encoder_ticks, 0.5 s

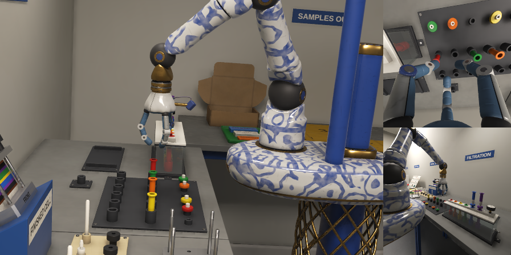R joints -53 28 -52 118 29 48 -69, 443 68 141, -1 -1 -100, 60 80 -2, 36, tips 0 -26 146, 22 13 146, -22 13 146. Torso joints 567. Base. Camera 450 1570 512, -7 -98 -21, -100 5 7
1445,2369,1462,3390,2376,2596,1267,36,0,-26,146,22,13,146,-22,13,146,567,0,0,2048

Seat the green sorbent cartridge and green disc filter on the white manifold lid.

1424,2483,1570,3335,2466,2541,1258,36,0,-26,146,23,13,146,-22,13,146,568,0,0,2048
